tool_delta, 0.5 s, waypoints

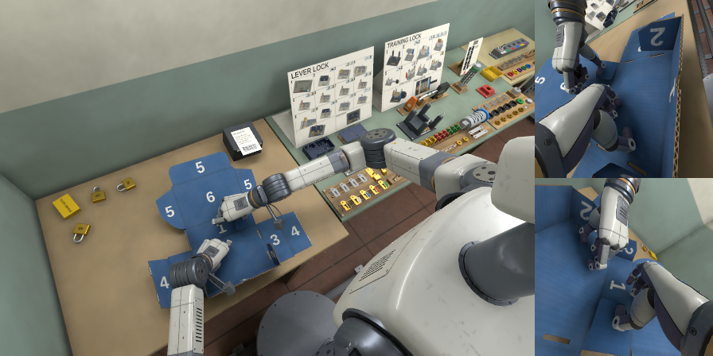R -21 904 385, -24 97 6, -91 -21 -35, 28, tips 16 17 106, 16 77 108, 6 44 74, -10 40 66, -21 39 59. L -38 935 262, 3 100 0, -43 1 -90, 28, tips 16 -17 107, 16 -77 108, 6 -44 74, -10 -40 66, -21 -39 60. Base. Camera 934, 10 84 53, 99 -12 0

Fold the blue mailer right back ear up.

R498502505500500500501t500499500i500501500m500500500r500500500l500500499 L500501514499501501505t497502501i498492502m500500500r500500500l500500500 B500500500
